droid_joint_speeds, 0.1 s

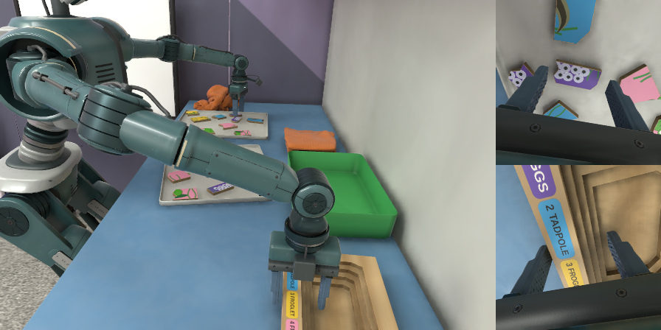R joints 89 53 -116 52 -74 69 -82, 530 -505 29, -1 0 -100, 98 -20 0, 69. L joints 79 61 -91 48 94 -79 -36, 495 575 50, -1 -1 -100, -39 -92 1, 72. Torso joints 314. Base. Camera 388 -971 498, 9 90 -42, 100 -9 3

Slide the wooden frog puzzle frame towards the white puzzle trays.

[-0.02, 0.00, 0.00, -0.01, 0.00, -0.02, -0.01, 0.38, 0.00, 0.00, 0.00, 0.00, 0.00, 0.00, 0.00, 0.35, 0.000, 0.000, 0.000, 0.00]
